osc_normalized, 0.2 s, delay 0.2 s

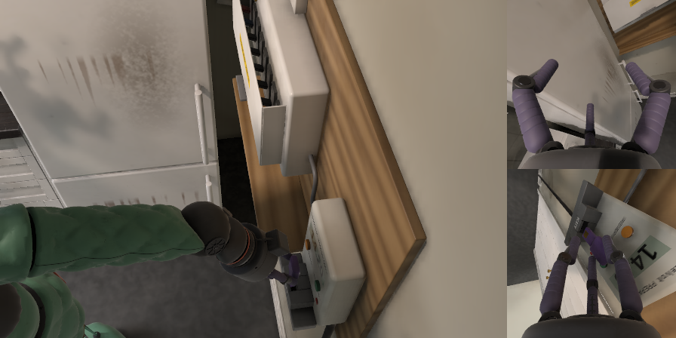R 392 -536 218, 41 -32 -85, 90 29 33, 40. L 334 339 382, 90 -42 -7, -43 -90 -11, 102. Camera 59 -712 1032, 48 35 -81, 60 -80 1

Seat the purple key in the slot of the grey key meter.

[0.009, -0.004, -0.028, 0.000, 0.000, 0.000, 0.98, 0.000, 0.000, 0.000, 0.000, 0.000, 0.000, -1.00]
